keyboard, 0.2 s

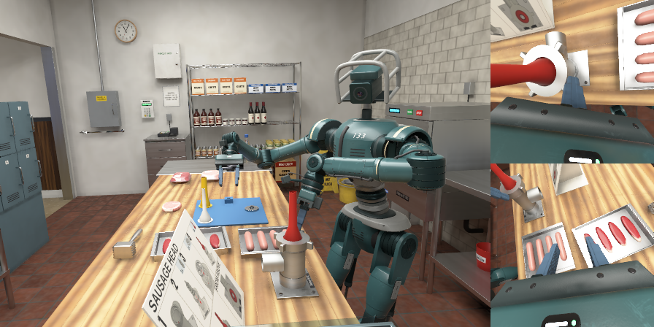R -74 339 1237, -3 71 -71, -100 0 5, 51. L 150 414 953, -36 90 -24, 24 34 91, 0. Base. Camera 567, -1 21 98, 100 3 0

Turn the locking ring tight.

L> d19 s11 i6 e2 j5
